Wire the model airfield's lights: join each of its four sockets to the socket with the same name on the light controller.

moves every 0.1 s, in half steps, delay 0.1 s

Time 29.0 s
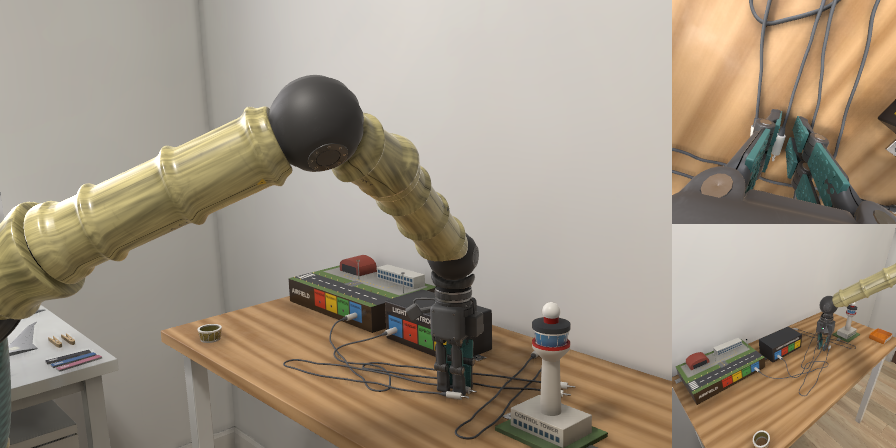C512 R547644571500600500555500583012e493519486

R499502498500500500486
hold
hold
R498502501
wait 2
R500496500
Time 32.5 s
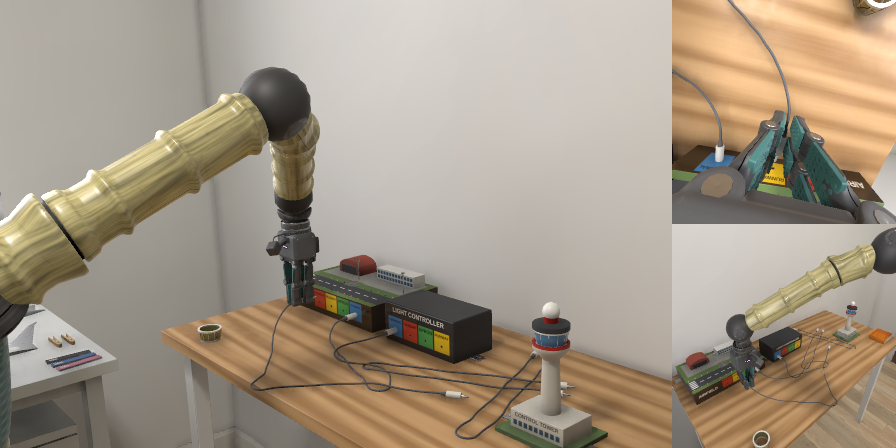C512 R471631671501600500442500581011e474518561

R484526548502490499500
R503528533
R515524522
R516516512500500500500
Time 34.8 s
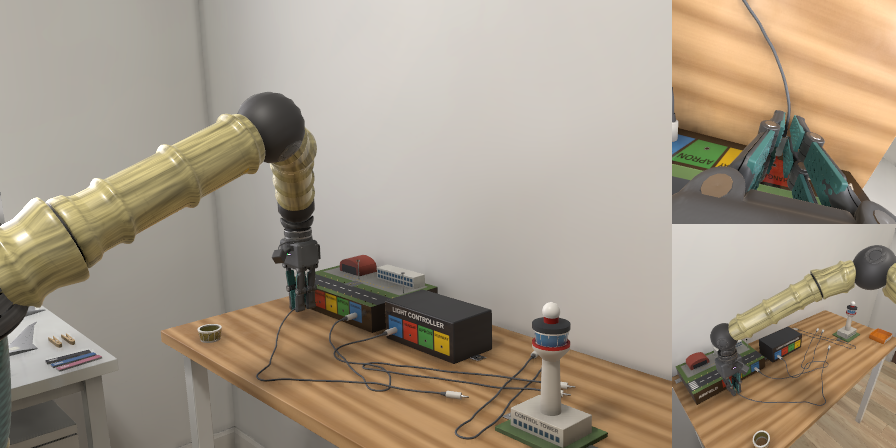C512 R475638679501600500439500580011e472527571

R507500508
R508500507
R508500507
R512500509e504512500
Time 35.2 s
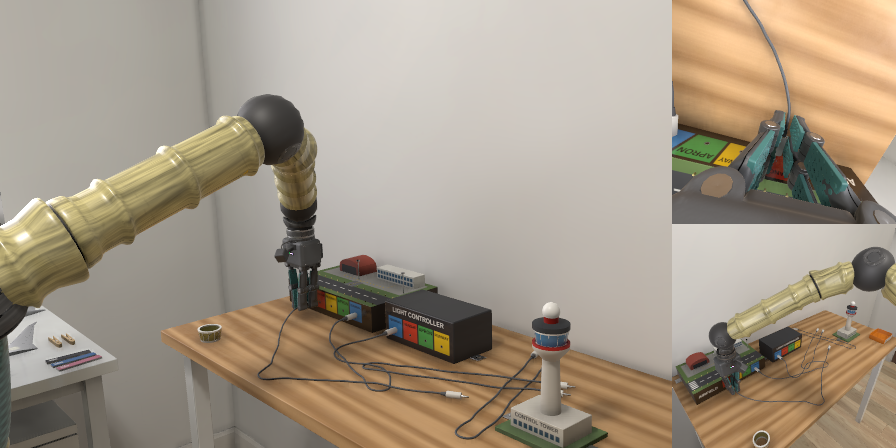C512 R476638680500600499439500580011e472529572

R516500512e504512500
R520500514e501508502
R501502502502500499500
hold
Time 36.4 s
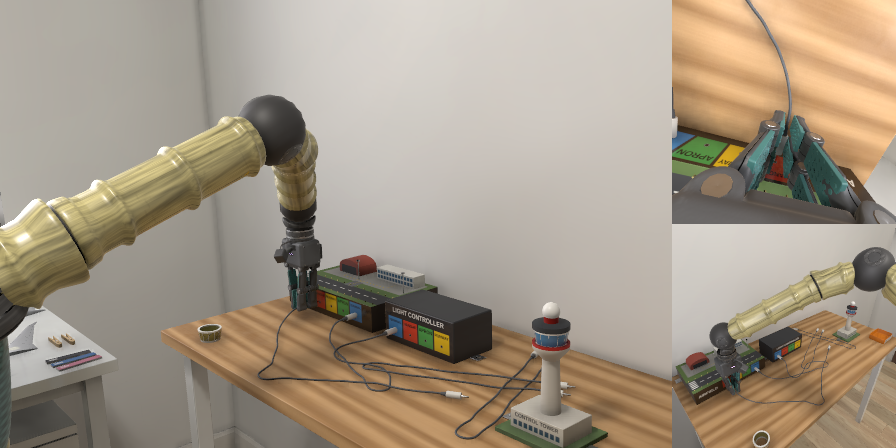C512 R474638679500600500440500580011e472528570

R489498493
R493500495
hold
R500500500
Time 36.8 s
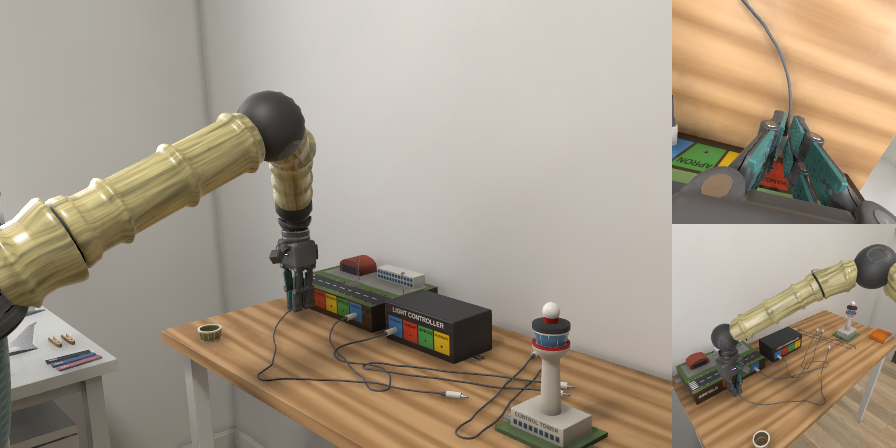C512 R473638678500600500440500580011e472527570

hold
R501500502
R505500504
R508500507
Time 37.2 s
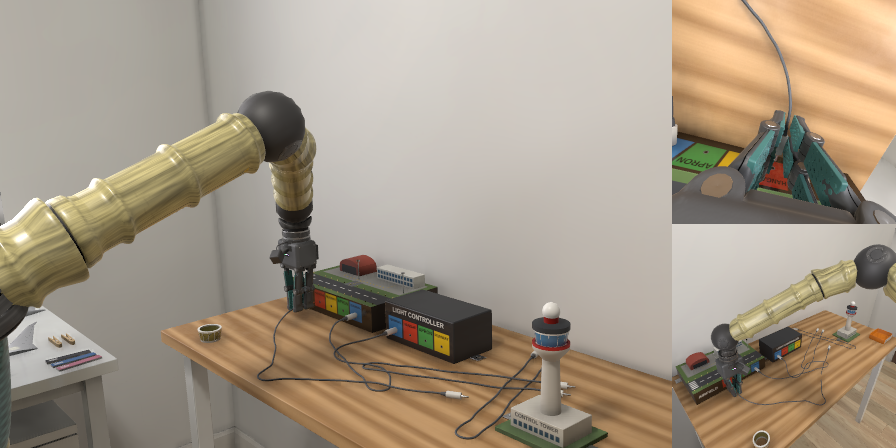C512 R474638679500600500440500580011e472527570

R508502507500498500500
R507502508
R507500508
R508500507
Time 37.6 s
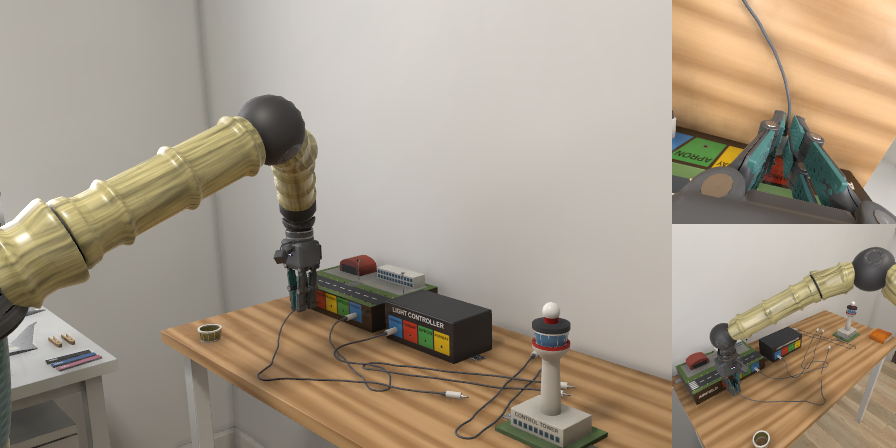C512 R476638680500600500439500579011e472528571

R508500507502500499500
R507500505
R508498507
R509498508
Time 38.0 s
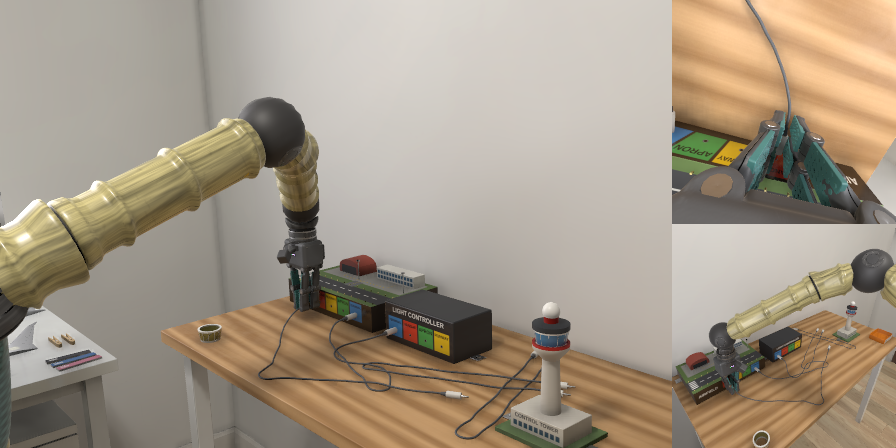C512 R477639681500600500439500579011e472530572

R509498508
R509498508
R512498509e504510502
R516498512
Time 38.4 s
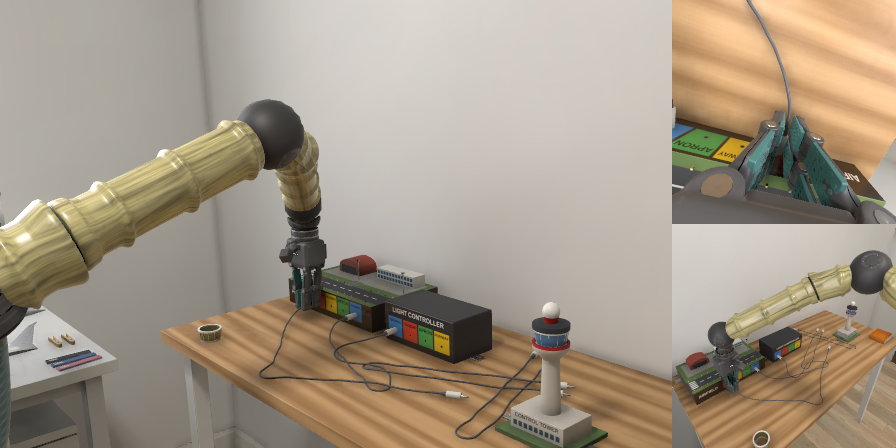C512 R478639682500600500439500579011e472531572

R517498513
R517498513
R517498513
R501502502500500500500
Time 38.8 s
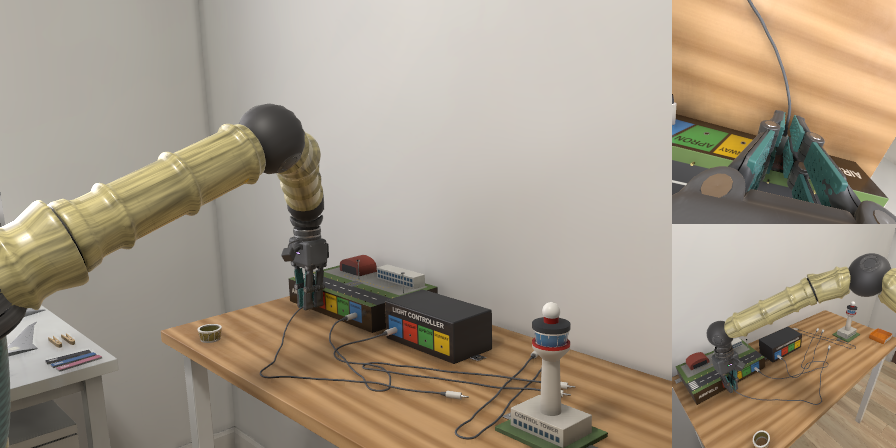C512 R479638683499600499439500579011e472533573

R501500502503500498500
hold
R501500502
hold
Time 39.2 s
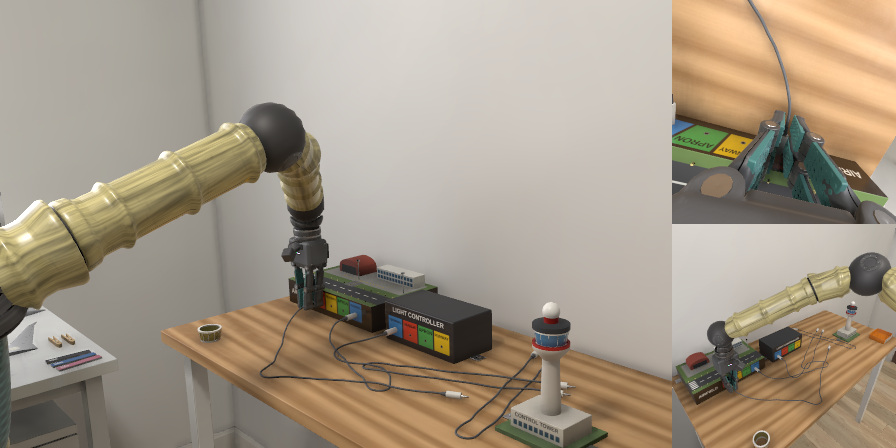C512 R479639683499600500439500579011e472532573

R501500502
hold
R500498500501500497500
R497498499
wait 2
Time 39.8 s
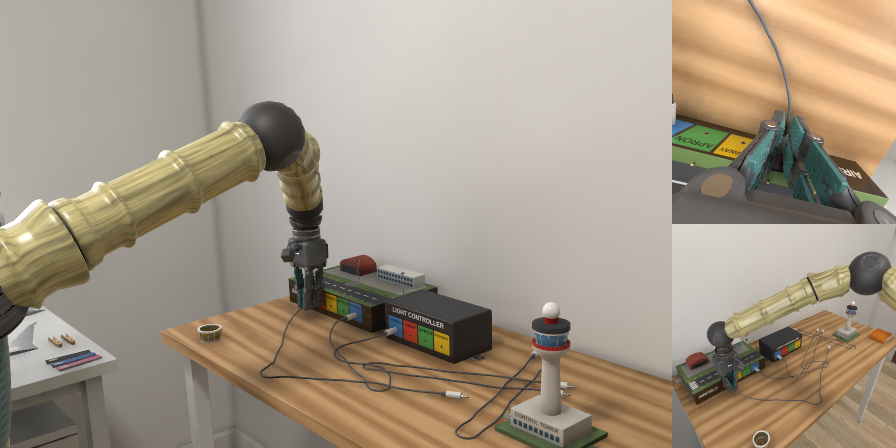C512 R479639683500600500439500579011e472531573

R500498500
hold
hold
hold
R500498500500500500513
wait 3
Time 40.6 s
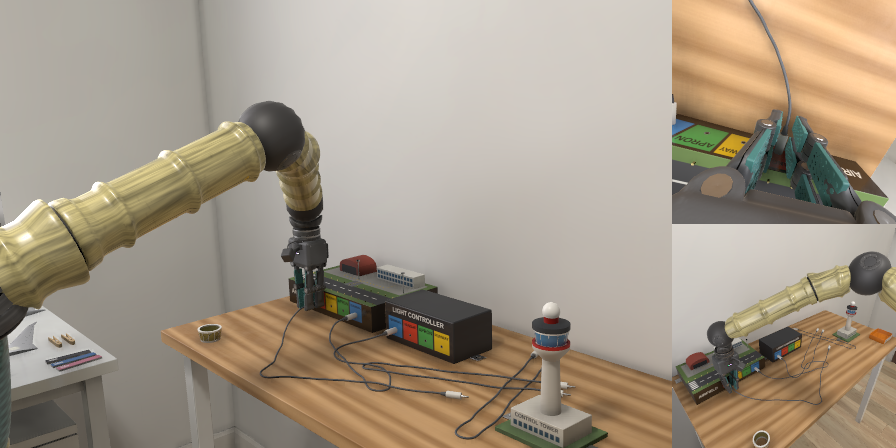C512 R479638683500600500439500579024e472531573

R497498499
R496490498
R496480493
R497468479
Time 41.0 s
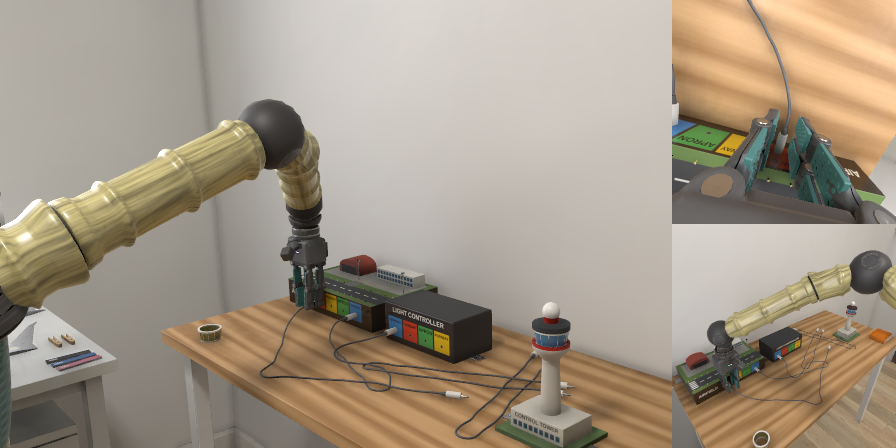C512 R479636682500600500439500579024e472529572

R499464462500502500520
R506470441500508500500
R514484428500514500500e526466437
R523494420500520500500e529470430
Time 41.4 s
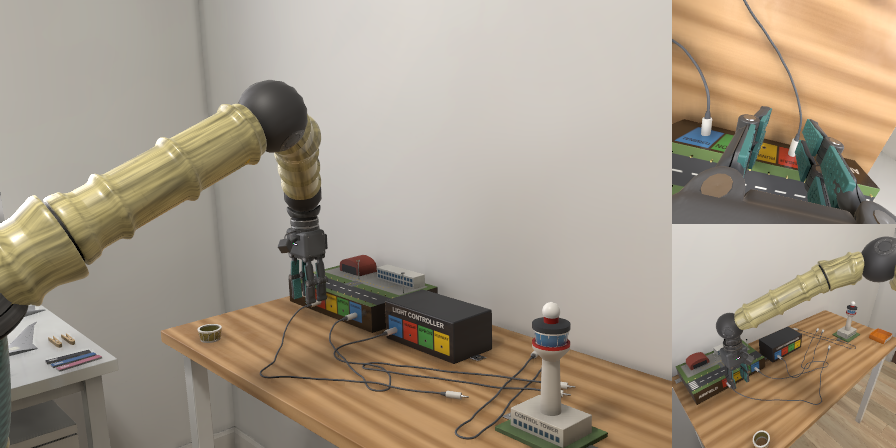C512 R480631668501600501445500584044e475521561

R530498416500524500500e528472429
R537498412498524501500
R543500411498524501500
R550502409498524501500e523480427
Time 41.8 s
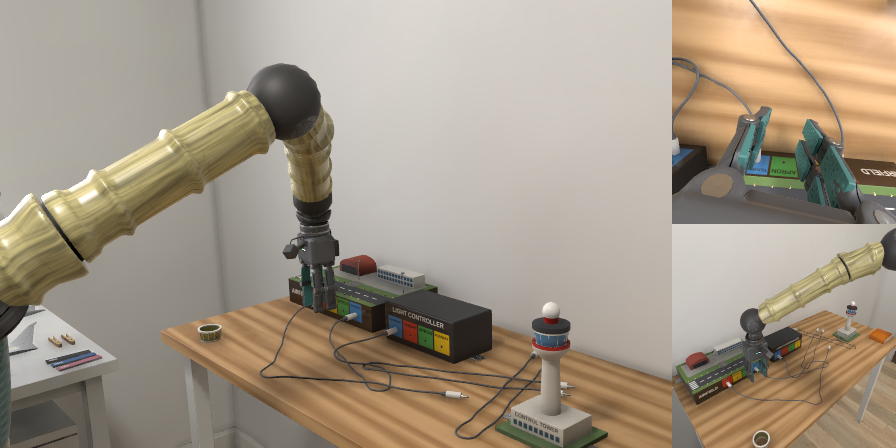C512 R489631649501600501461500592044e481514546

R554502409498526501500e524486422
R558500407500526500500e523488420
R558500407499524498500e520488422
R558500407497524499500e517490421
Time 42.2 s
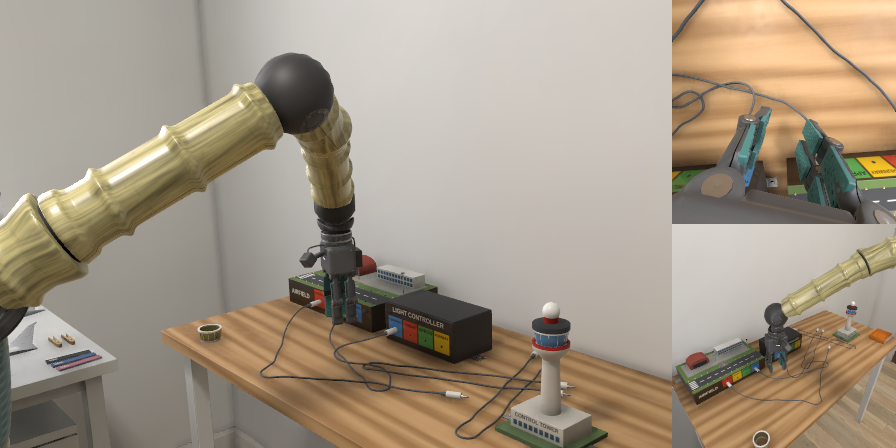C512 R500631632501600501477499597044e486511528

R559502406498524501500e515494422
R559502406498524501500e514496420
R558502405500524500500e510496421
R558502407499526498500e509498423
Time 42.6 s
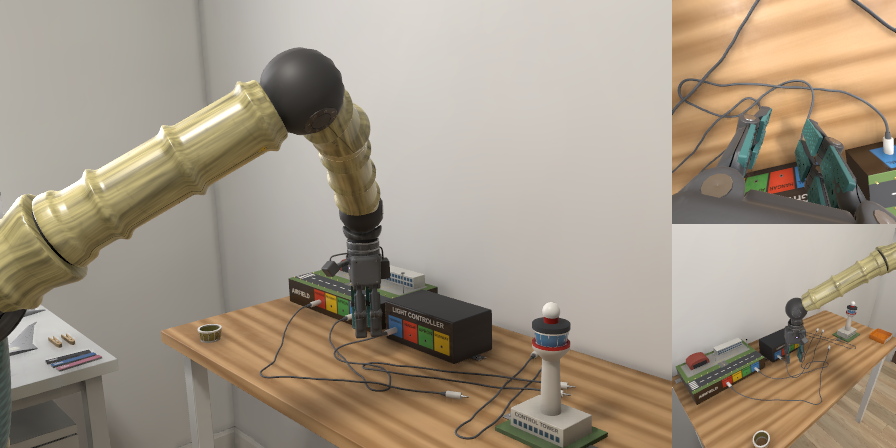C512 R513631611501600501495499600044e489510510

R557500410497526499500e507502424
R555500411497524499500e505502428
R554502414500524500500e503504432
R552500417500524500500e500504436
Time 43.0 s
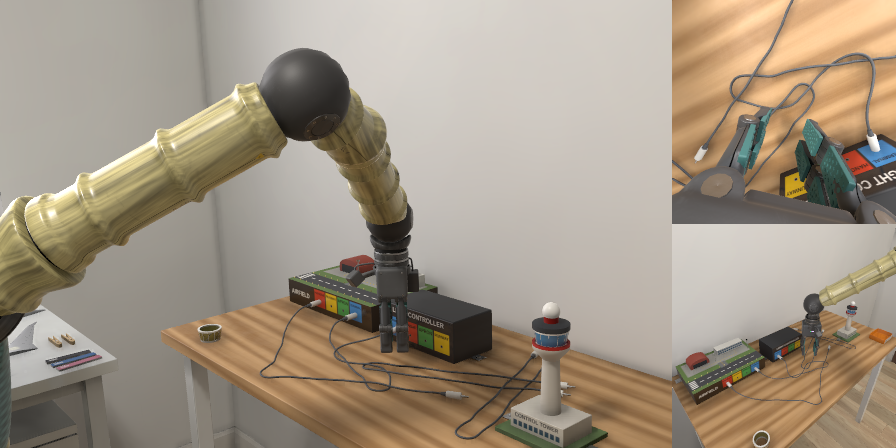C512 R525632592501600500514499599044e490511494

R548500419497524499500e500506440
R547500425497524499500e499506445
R543502430499524498500e497504451
R539504436499522498500e499506457
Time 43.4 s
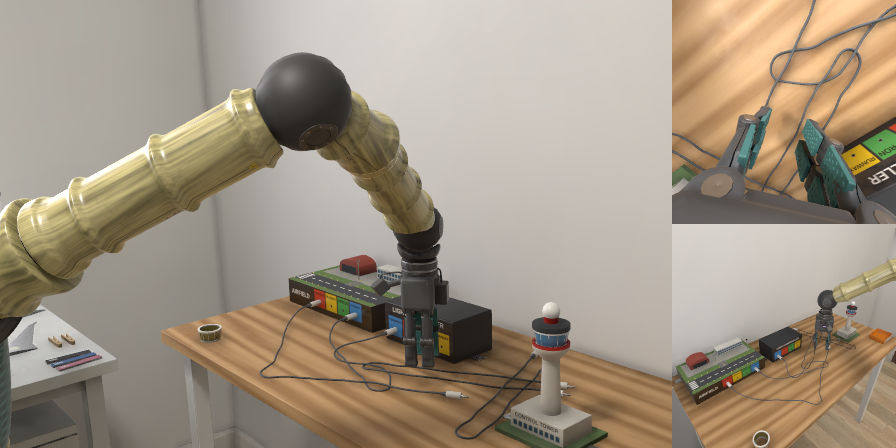C512 R537632573501600500534500594044e490513481

R535508443498518501500e500510463
R525512458498512501500e501510477
R516512475
R506504490499502498500
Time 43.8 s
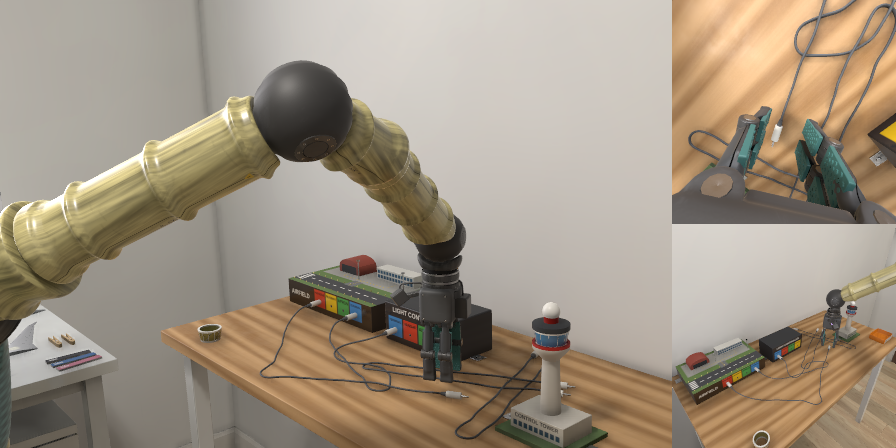C512 R542634565501600500540500592044e490515475

R499500498
hold
hold
R498506501500502500475
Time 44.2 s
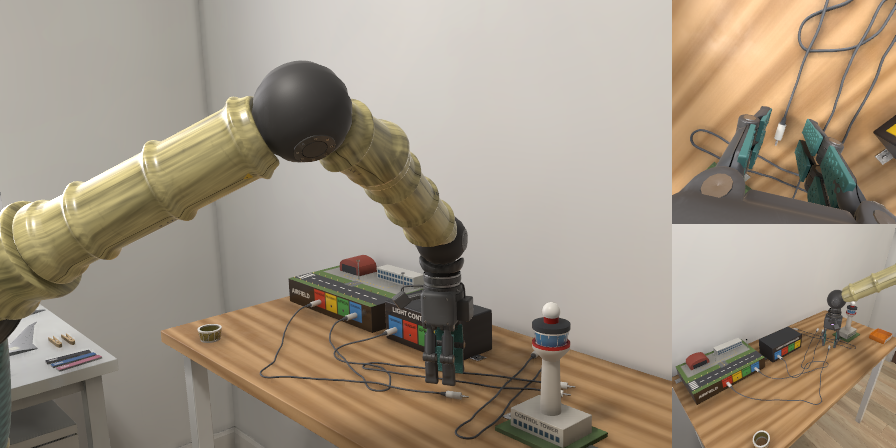C512 R542635565501600499541500591044e490515475

R498514501
R497520499
R497524499
R497526499501500502500
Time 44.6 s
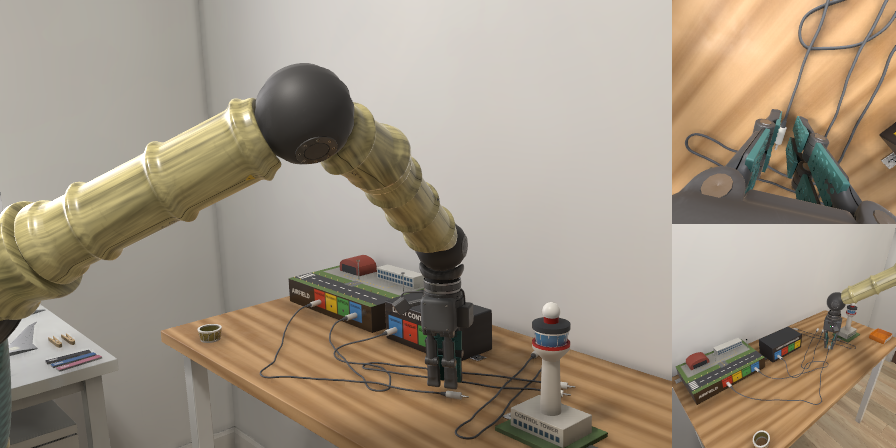C512 R541639565501600499542500591019e491516477

R500524500e507516501
R500518500e507514501
R497514499e504508502
R498506501e501502502
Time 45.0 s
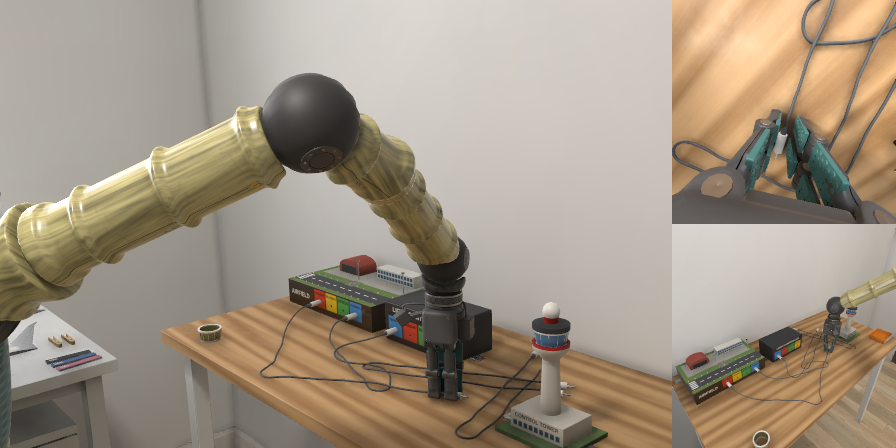C512 R541643565500600500542500591019e492519477

R498502501e501502502
Re500500500
R498502501500500500482
hold
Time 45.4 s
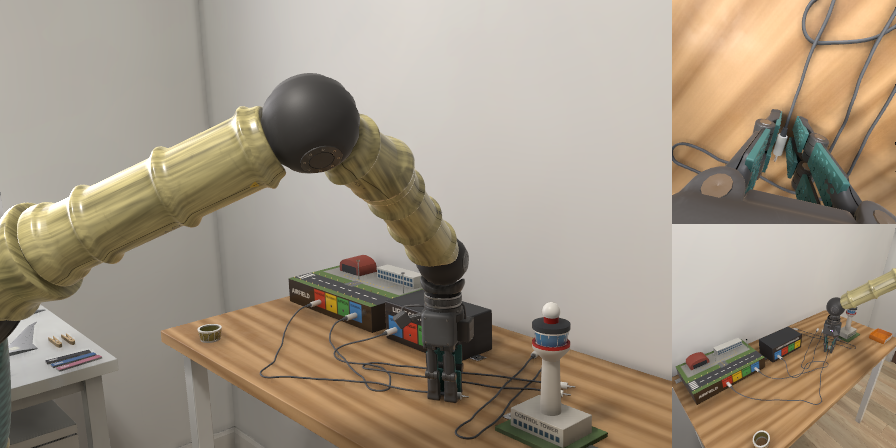C512 R541643565500600500542500591019e492518478

hold
hold
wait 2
R500494500
R500486500
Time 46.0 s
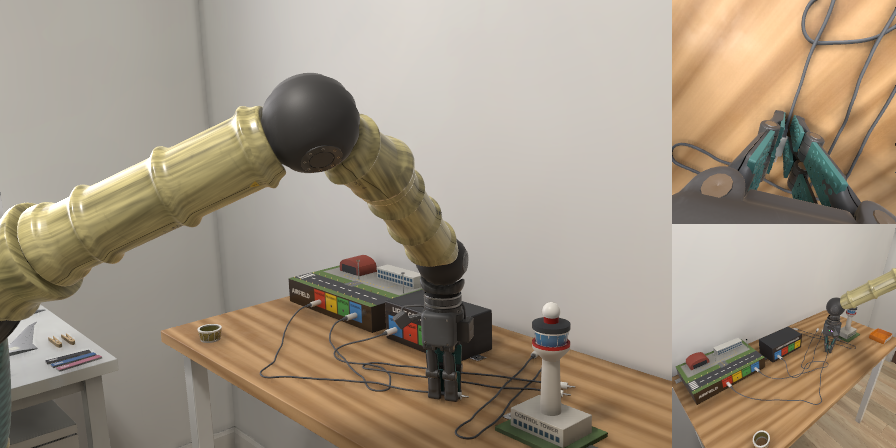C512 R541643565500600500542500591011e492518478

R498470504500496500500
R493458508500490500500e493488488
R483452523499478498500e494488494
R475456542499464498500
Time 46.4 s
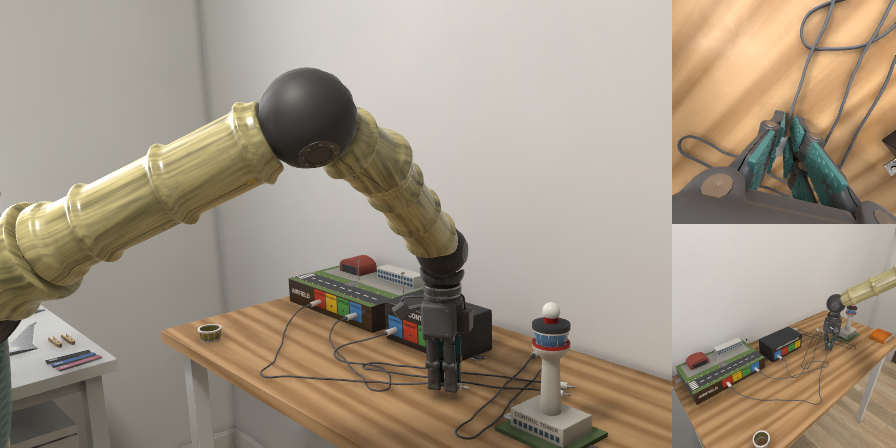C512 R541637566500600500537500593011e490516476

R466468561500452500500
R455480579500446500500
R450490586500444500500e506500554
R448496590500442500500e508506558
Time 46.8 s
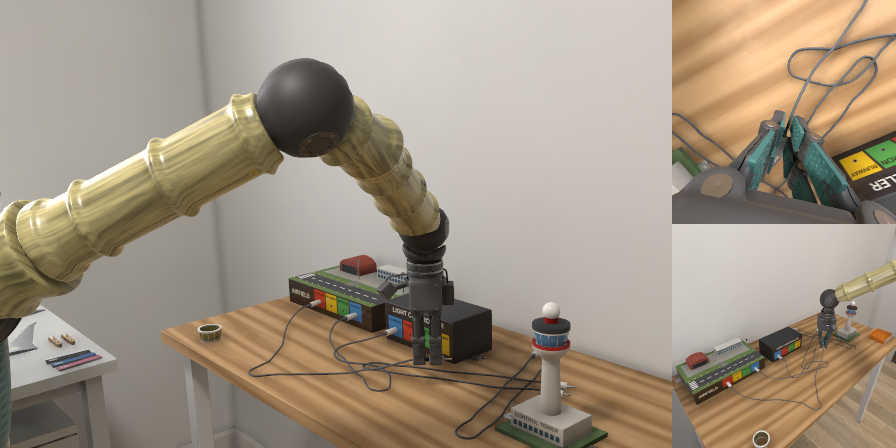C512 R531631583501600499496501600011e491514486

R448498590502442499500e507508561
R449498589502444499500e503506563
R454502584503446501500e503508563
R461506577501452502500e504512560
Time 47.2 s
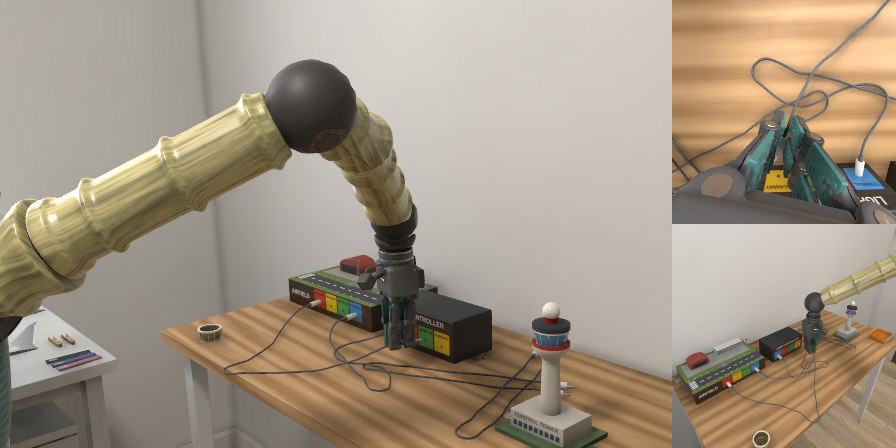C512 R521631602501600500455501589011e492515500

R476514567502464499500e504516555
R490522554502478499500
R505526536502490499500
R515524522
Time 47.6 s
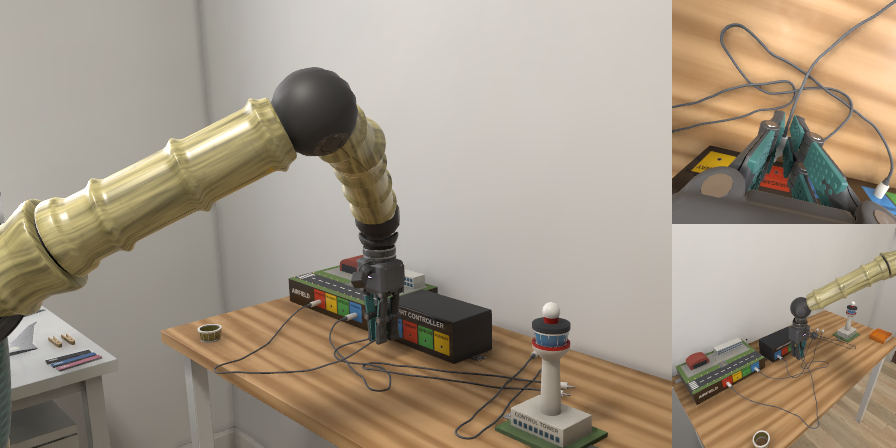C512 R518636614501600500439501579011e493519511

R516516512
R511508507500500500500
R505500504
hold
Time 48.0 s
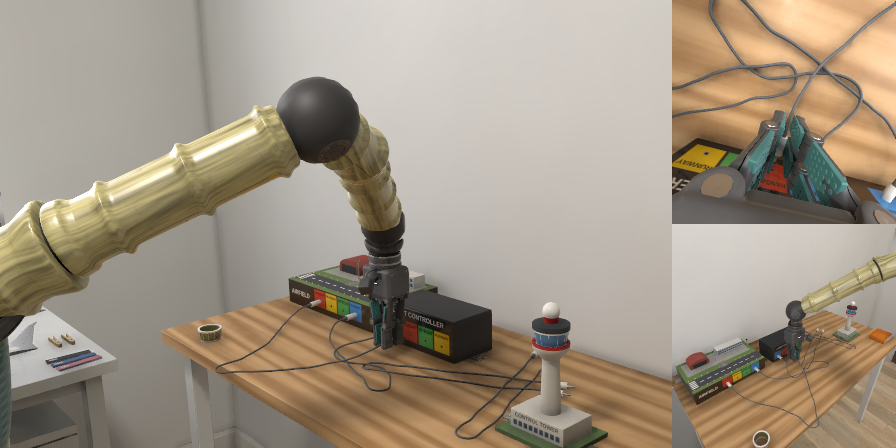C512 R521638615501600500439500579011e493521514

hold
hold
R501500502
R502500503
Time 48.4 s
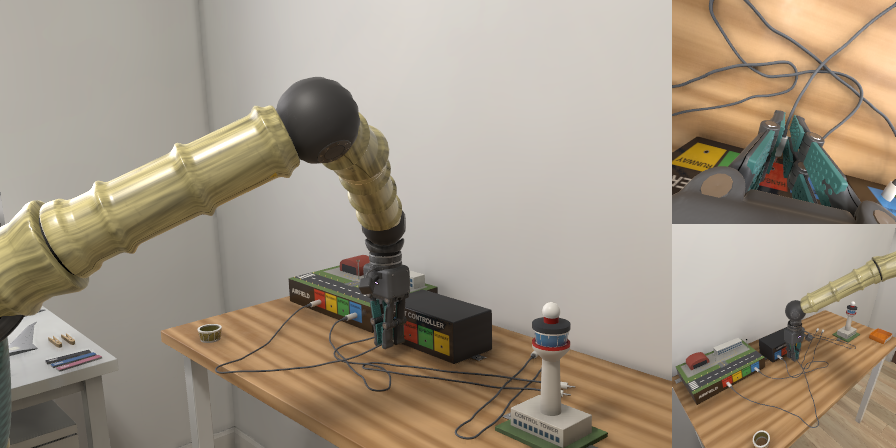C512 R521638616501600500439501579011e493521514

R506500506
R507502508501500502500
R507502508
R506502506
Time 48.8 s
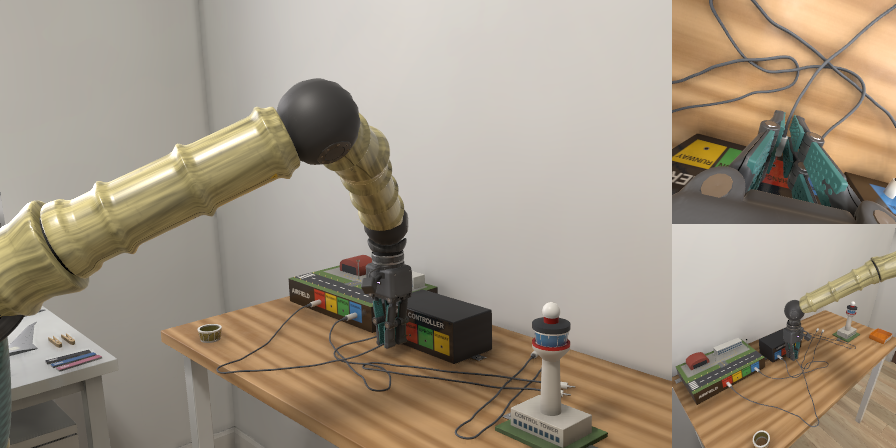C512 R522638617500600501439500579011e493522515

R506498506
R507498508
R508498507
R508500507
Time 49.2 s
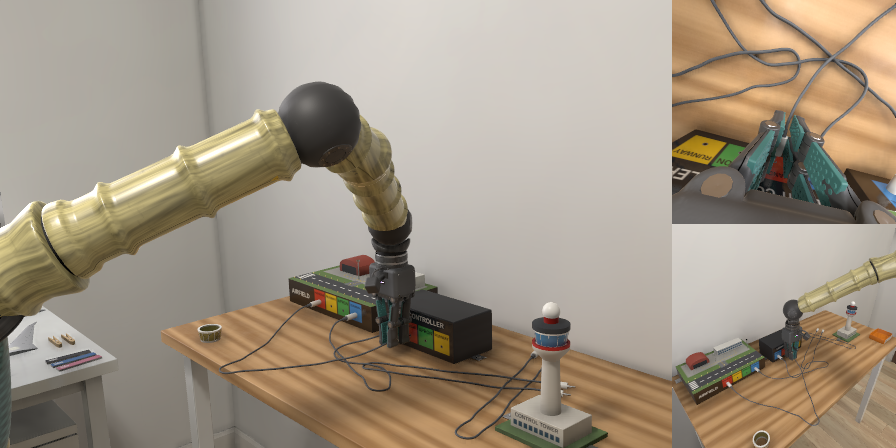C512 R524638618500600501439500579011e493523516

R508498507e504508502
R508498507e504508502
R509498508e501506506
R509498508e499504507
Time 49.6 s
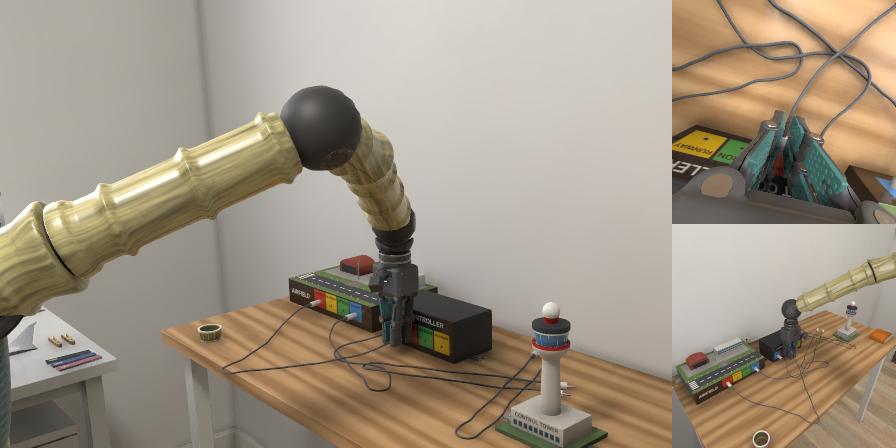C512 R525638619500600500439500579011e494524517

R513498511e499502507
R514500513e500504509
R513500511e501504506
R517500513e501506506
